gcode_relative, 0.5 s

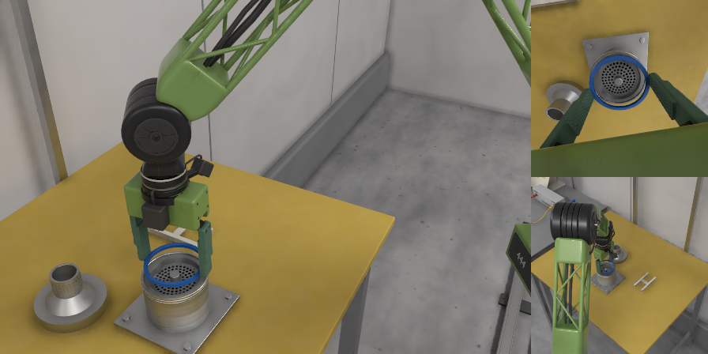R 820 78 116, 0 0 -100, -93 35 0, 95. Camera 694 715 692, -2 -83 -55, -100 2 1

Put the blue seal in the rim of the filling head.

G91 G1 X2.2 Y0.8 Z-10.2 A-0.1 B0.1 C1.3 S89.2
